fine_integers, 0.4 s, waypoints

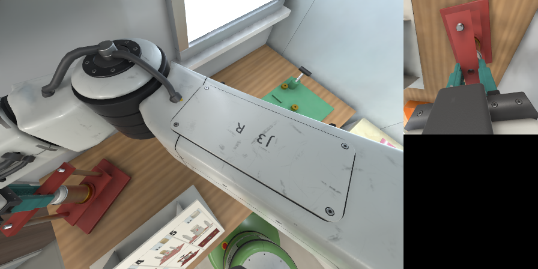R 593 567 207, 0 0 -100, 75 66 0, 30. Base. Head -17 69. Camera 495 178 571, 35 -11 -93, -30 -96 0
59274,56677,20718,-12887,-28642,-37,2987,0,0,0,-3005,12006

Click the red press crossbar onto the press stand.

59345,56653,20795,-12892,-28624,-3,1860,27,1,2,-2996,11993
